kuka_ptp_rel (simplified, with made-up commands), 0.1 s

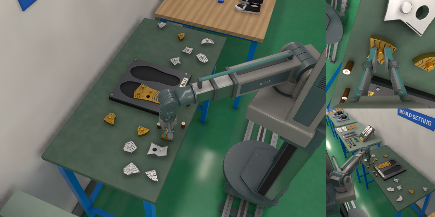R joints -53 87 58 57 0 -86 -80, 398 456 886, 0 0 -100, 73 68 0, 13. Torso joints 659. Base. Camera -13 1063 2009, 36 -50 -79, -82 -58 -1

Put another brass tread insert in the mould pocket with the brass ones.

PTP_REL {A1 0.00, A2 0.69, A3 -0.2, A4 -0.2, A5 0.00, A6 -0.69, A7 0.00}
GRIP(0.0)
